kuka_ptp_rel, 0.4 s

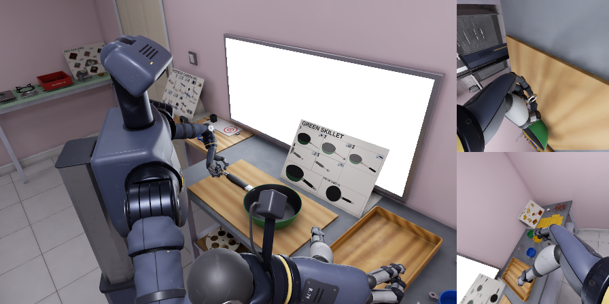R joints -2 57 71 123 85 -94 81, 370 -467 571, 64 67 -38, 68 -72 -12, 96, tips 15 -12 123, 21 106 124, 4 106 125, -13 107 122, -28 104 102. L joints -26 53 19 77 99 -88 149, 316 492 63, 66 -52 -55, 75 41 51, 7, tips 17 -31 106, 18 -62 108, 6 -43 74, -10 -41 66, -22 -39 60. Torso joints 816. Camera 157 -747 949, 12 84 -53, 98 -19 -7

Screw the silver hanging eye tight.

R: PTP_REL {A1 0.03, A2 -0.06, A3 0.26, A4 0.06, A5 0.13, A6 -0.20, A7 -0.01}
L: PTP_REL {A1 -3.39, A2 -2.26, A3 4.24, A4 3.18, A5 -0.73, A6 3.47, A7 -4.82}
L: GRIP(0.0)
L: SET_index({index_x 0.0, index_y 4.8, index_z 0.1})
